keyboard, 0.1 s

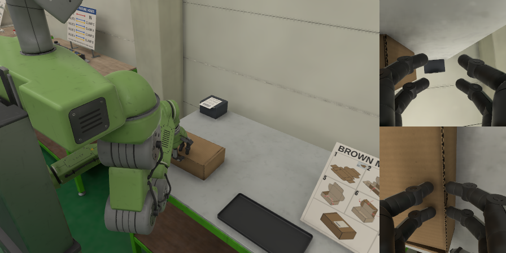R -34 735 925, 19 95 24, -60 30 -74, 13, tips 18 -18 144, 18 11 142, -18 11 142, -18 -17 143. L -186 754 1038, 47 47 75, -81 -11 58, 37, tips 18 26 147, 18 -27 147, -18 -26 147, -18 27 147. Base. Camera 1614, 0 54 84, 100 0 0

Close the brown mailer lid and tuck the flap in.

R> s1 x12 thumb 0 1 0 index 0 -1 0 middle 0 -1 0 L> s1 x1
